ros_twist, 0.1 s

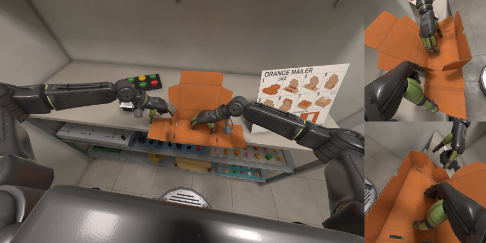R 444 -43 876, 2 1 -100, 16 99 1, 80, tips 16 -2 124, 21 93 126, 4 93 125, -13 95 122, -28 96 107. L 450 166 926, 0 0 -100, -53 85 0, 71, tips 15 12 123, 15 -104 124, 6 -43 74, -10 -40 66, -22 -39 60. Base. Head 8 54. Camera 92 12 1407, 59 8 -80, 14 -99 0

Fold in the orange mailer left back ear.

right_twist: {linear: {x: 0.000, y: 0.000, z: 0.000}, angular: {x: 0.00, y: 0.00, z: 0.00}}
right_gripper: {position: 0.079}
right_thumb: {thumb_x: 0.000, thumb_y: 0.000, thumb_z: 0.000}
right_index: {index_x: 0.000, index_y: 0.000, index_z: 0.000}
right_middle: {middle_x: 0.000, middle_y: 0.000, middle_z: 0.000}
right_ring: {ring_x: 0.000, ring_y: 0.000, ring_z: 0.000}
right_little: {little_x: 0.000, little_y: 0.000, little_z: 0.000}
left_twist: {linear: {x: 0.020, y: -0.099, z: 0.009}, angular: {x: 0.00, y: 0.00, z: 0.00}}
left_gripper: {position: 0.072}
left_thumb: {thumb_x: 0.000, thumb_y: 0.000, thumb_z: 0.000}
left_index: {index_x: 0.000, index_y: 0.000, index_z: 0.000}
left_middle: {middle_x: 0.000, middle_y: 0.000, middle_z: 0.000}
left_ring: {ring_x: 0.000, ring_y: 0.000, ring_z: 0.000}
left_little: {little_x: 0.000, little_y: 0.000, little_z: 0.000}
cmd_vel: {linear: {x: 0.000, y: 0.000}, angular: {z: 0.00}}
head: {pan: 0.00, tilt: 0.00}
